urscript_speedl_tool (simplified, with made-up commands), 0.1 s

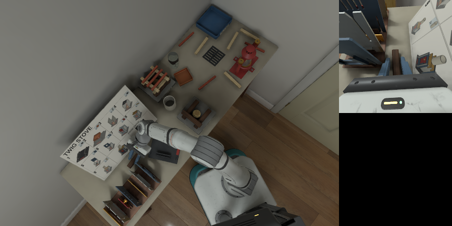R -299 1305 124, -42 70 -58, -81 0 58, 29. Camera 1340, -8 96 27, 100 9 0

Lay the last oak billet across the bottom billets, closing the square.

speedl(in_tool([0.003, 0.000, 0.054, 0.00, 0.00, 0.00]), a=5)
rq_move(192)
